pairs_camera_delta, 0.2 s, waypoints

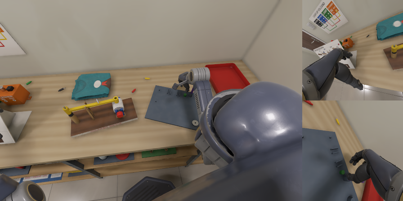R 199 -77 798, 24 51 82, -34 -75 57, 34, tips 15 22 125, 24 71 126, 7 71 126, -10 41 66, -21 39 59. L -526 76 462, 0 60 80, 57 66 -49, 96, tips 15 12 123, 21 -106 124, 4 -106 125, -13 -107 122, -28 -104 102. Base. Camera 675, 0 -60 -80

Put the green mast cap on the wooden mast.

R: position x=+13 y=+5 z=+0 rotation rx=+0.7 ry=+1.3 rz=+0.0 grip=+1 thumb thumb_x=+0 thumb_y=+0 thumb_z=+0 index index_x=+0 index_y=+0 index_z=+0 middle middle_x=+0 middle_y=+0 middle_z=+0 ring ring_x=+0 ring_y=+0 ring_z=+0 little little_x=-1 little_y=+0 little_z=+0 | L: position x=+0 y=+0 z=+0 | base forward=+0 left=+0 turn_left=+0.0
